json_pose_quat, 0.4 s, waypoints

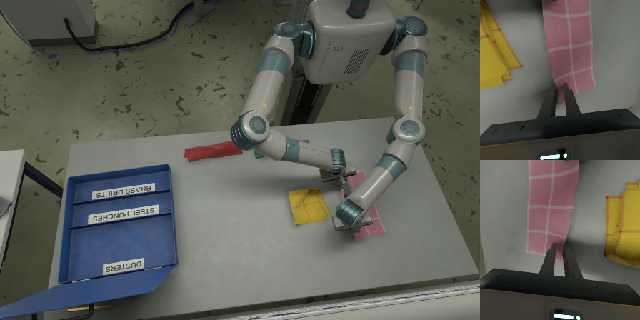R 518 -18 901, -1 42 -91, 0 -91 -42, 18. L 711 -18 900, 0 42 -91, 0 91 42, 18. Base. Camera 942 -543 2045, -45 8 -89, 11 99 4
{"right": {"position": [0.518, -0.018, 0.901], "rotation": [0.218, -0.976, 0.000, 0.003], "gripper": 0.018}, "left": {"position": [0.711, -0.018, 0.900], "rotation": [0.001, 0.002, -0.976, -0.216], "gripper": 0.018}, "base": [0.000, 0.000, 0.000]}

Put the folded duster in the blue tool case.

{"right": {"position": [0.518, -0.031, 0.920], "rotation": [0.208, -0.978, -0.001, 0.000], "gripper": 0.033}, "left": {"position": [0.711, -0.030, 0.921], "rotation": [0.005, 0.004, -0.979, -0.205], "gripper": 0.033}}
